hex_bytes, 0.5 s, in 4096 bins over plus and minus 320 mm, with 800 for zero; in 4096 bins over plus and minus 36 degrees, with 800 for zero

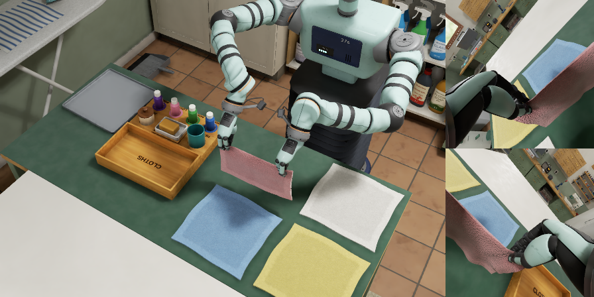R -5 1146 1042, 1 100 0, -52 1 -85, 0, tips 12 29 105, 17 42 105, 5 41 106. L 157 1146 943, 1 100 0, 52 -1 86, 0, tips 13 -29 105, 18 -41 105, 4 -41 105. Base. Camera 1333, -1 74 67, 100 2 0

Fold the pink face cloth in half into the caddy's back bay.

8048327FE8067F87E1FFF8008008008008008008008008007FE7CD7FA800800800FFF800800800800800800800800800800800800
